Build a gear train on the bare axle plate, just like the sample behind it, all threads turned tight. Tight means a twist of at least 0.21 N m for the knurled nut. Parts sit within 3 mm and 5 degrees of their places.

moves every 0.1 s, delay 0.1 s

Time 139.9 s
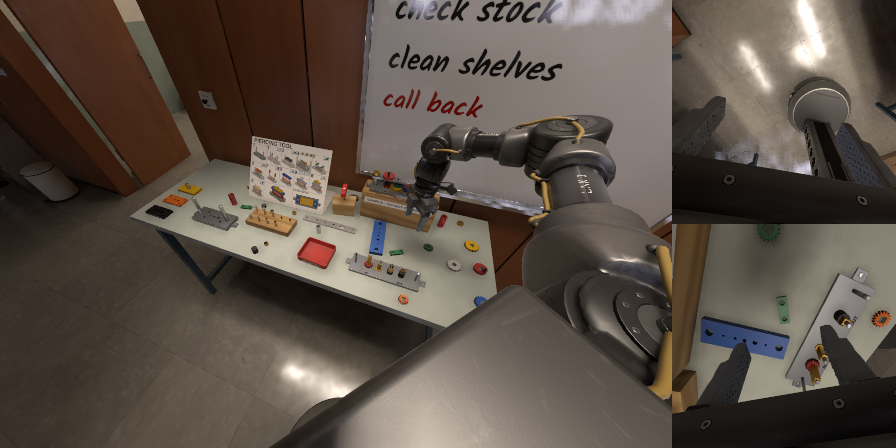C546 R569644387499600499530500405070e603552342 L356575265500600500588500548110e369493204 E472546

R543500520501479500500
R532500516500484500500
R520500510500490499500
R508500504501495499500
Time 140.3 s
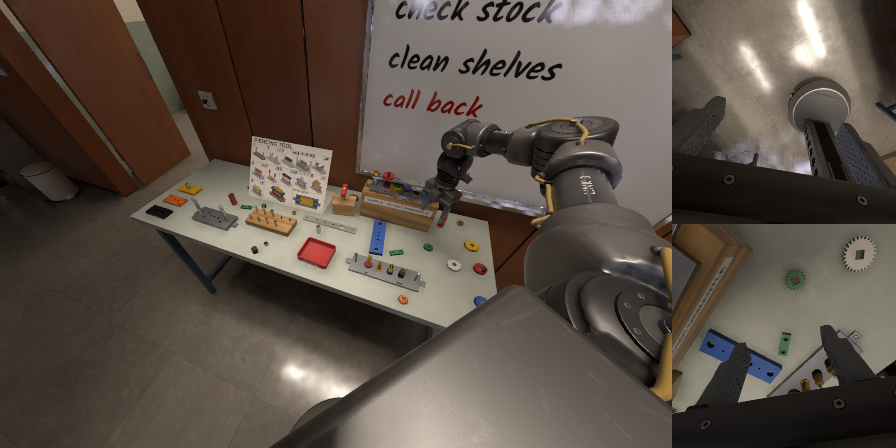C546 R587644395499600500556500417070e605552341 L356575265500600500588500548110e368493203 E472546

hold
hold
hold
B501500499
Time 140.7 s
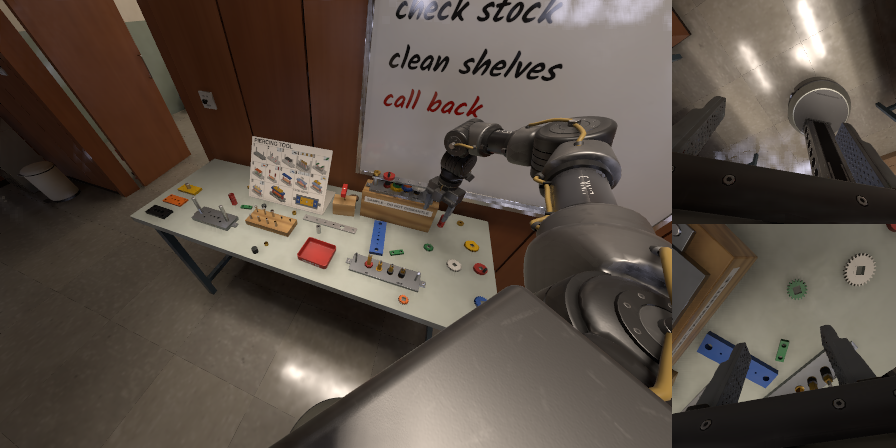C546 R589644396500600501559500420070e605552341 L356575265500600500588500548110e369493204 E472546

B507500491
B520500477
R501501501 B534499461
L499502508 B546498448
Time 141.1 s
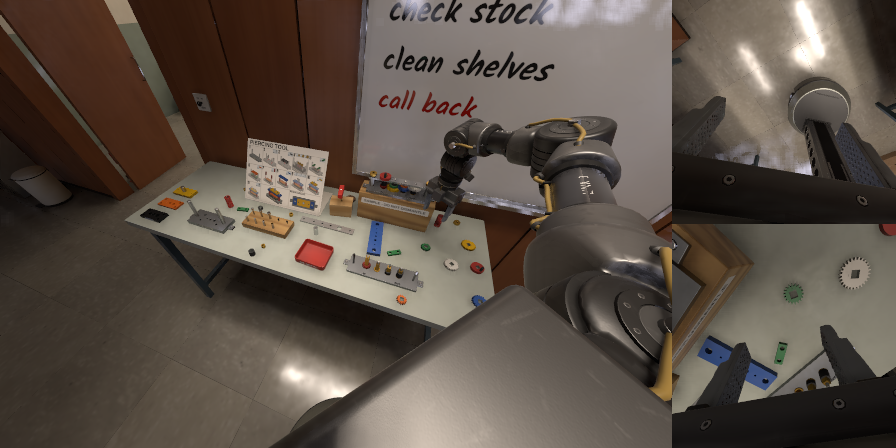C546 R589643397500600501559501420070e604552343 L356575265500600501588500548110e368493206 E472546

R500505506 B554497438
R501503504 B560497432
L502499503 B561497431
B559497433
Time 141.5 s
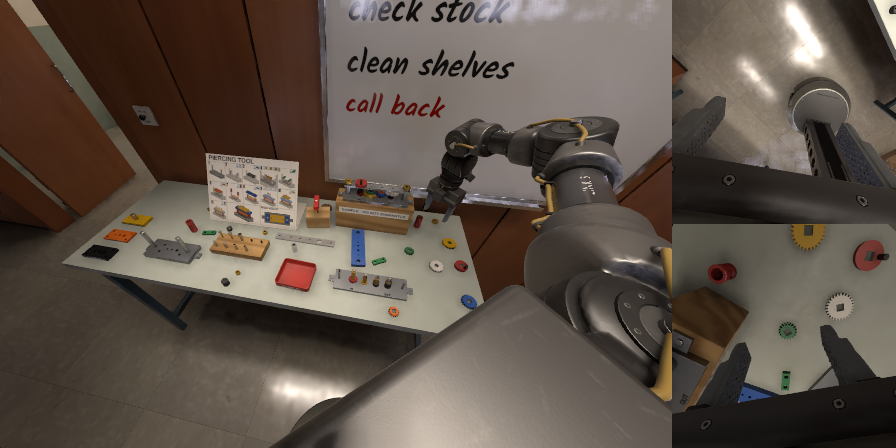C546 R590644396500600500559500419070e606552340 L357576265500600500588500548110e369493203 E472546

B551497439
B541498451
L501499496 B528499468
R499498497500500500500 B514500485
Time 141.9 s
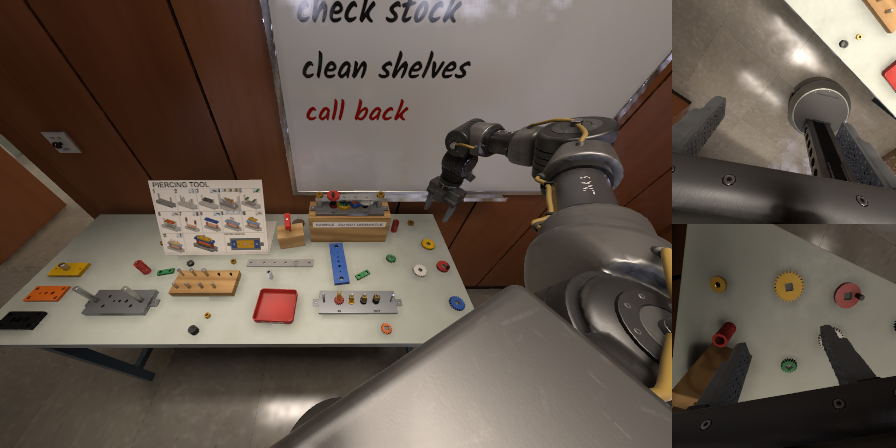C546 R590644395500600500559500419070e606552340 L357576265500600500588500548110e369493203 E472546

R498496496 L500499491
hold
hold
hold
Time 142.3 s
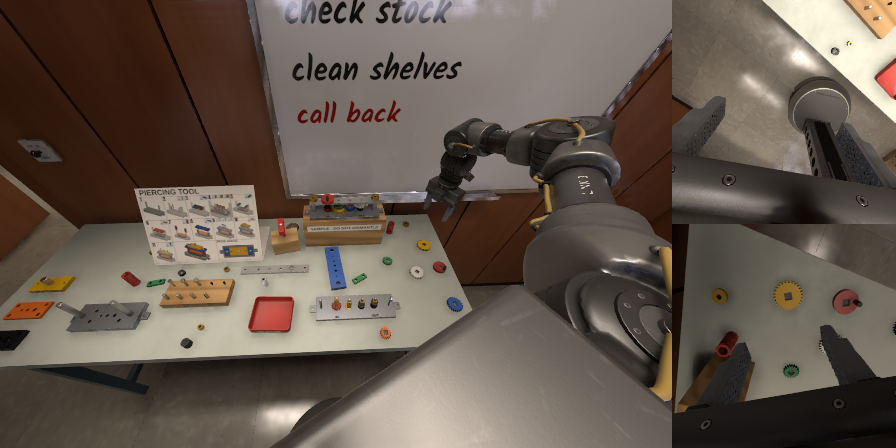C546 R589644396500600500559500419070e604552342 L356575264500600500588500548110e369493204 E472546

hold
L500500504
hold
hold
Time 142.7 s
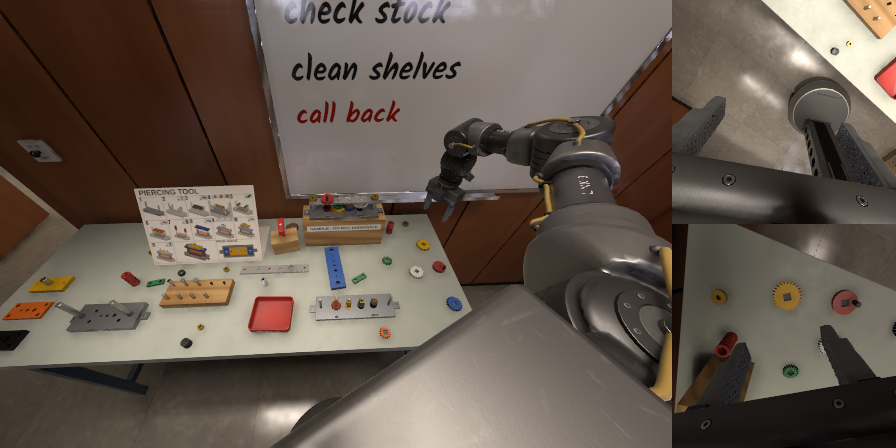C546 R589644396500600500559500419070e604552341 L356575264500600500588500548110e369493203 E472546

hold
hold
R504509501
R508519501
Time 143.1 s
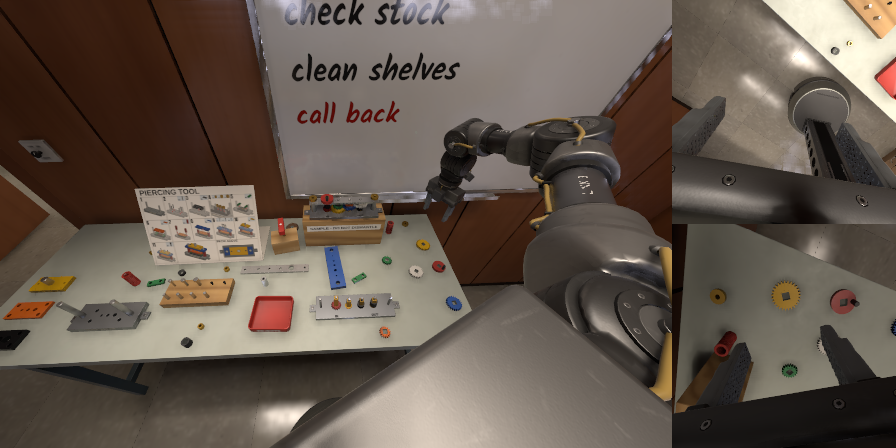C546 R589644396500600500559500419070e605552342 L356575265500600500588500548110e369493204 E472546

R507533500
R503542500
R501548500
R500546500
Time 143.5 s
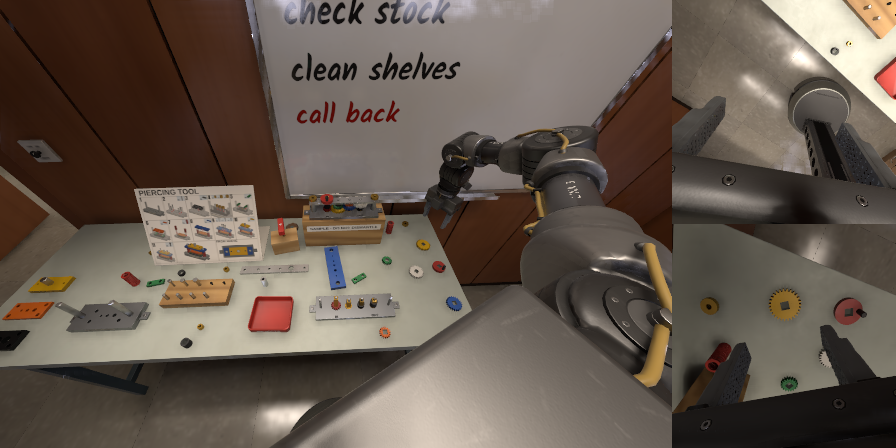C546 R591656396500600500559500419070e602558343 L356575265500600500588500548110e369493204 E472546

R499537500
R500525500
R500512500
R500504499
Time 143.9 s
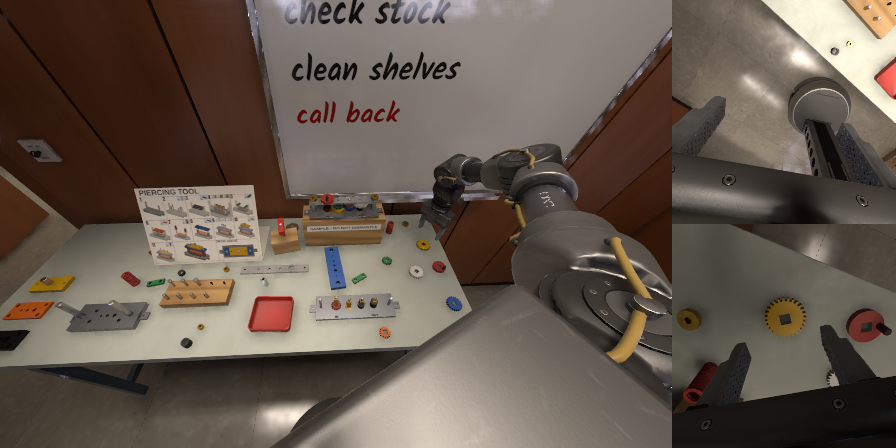C546 R591671396500600500559500419070e597568344 L356575264500600500588500548110e369493203 E472546

hold
hold
hold
R500510500
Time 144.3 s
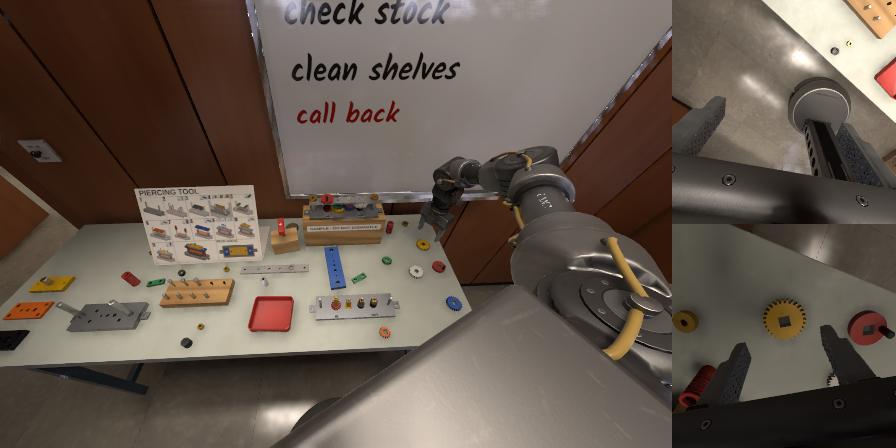C546 R591672396500600500559500419070e598568344 L356575265500600500588500548110e369493204 E472546

R500521499
R499529499
R499530499500501500500
R499527500
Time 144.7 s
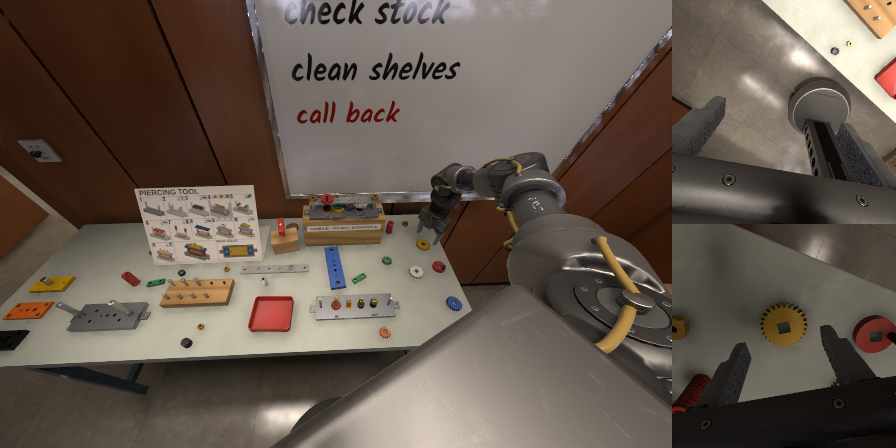C546 R591678396500600500559500419070e595573345 L356575265500600500588500548110e369493204 E472546

R500521500
R500515500
R500511500
R501506500
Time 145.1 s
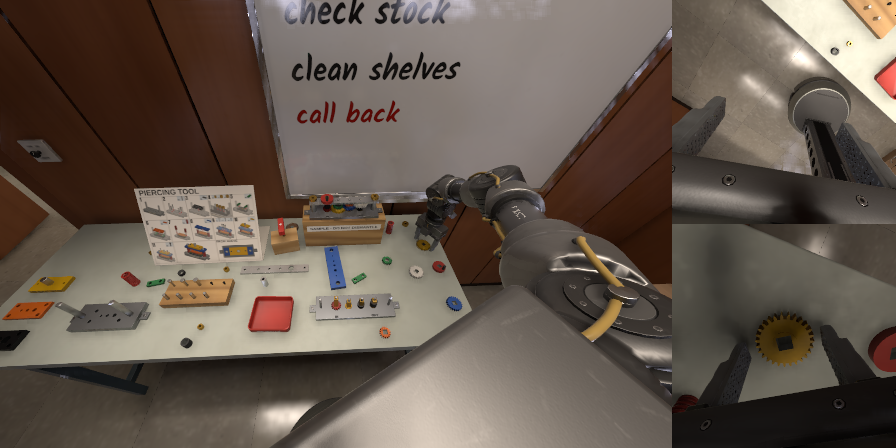C546 R591688396500600500559500419070e590580345 L356575265500600500588500548110e369493203 E472546

hold
R500500500
hold
hold
R500500500500500500476
